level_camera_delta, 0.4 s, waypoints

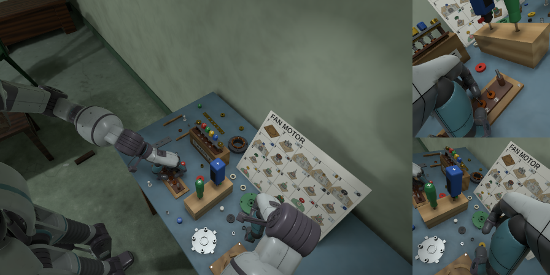R 115 771 279, -29 95 -11, 30 20 93, 15, tips 24 33 133, 26 83 135, 8 54 93. L -164 985 561, 7 99 -14, -98 4 -21, 12, tips 24 -35 133, 26 -81 135, 9 -54 92. Base. Camera 999, -1 79 62, 100 2 0

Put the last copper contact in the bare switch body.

R500500499500502500499t500499499i500500500m501500499 L498478507500500500499t500499500i500500500m500500501 B500500500
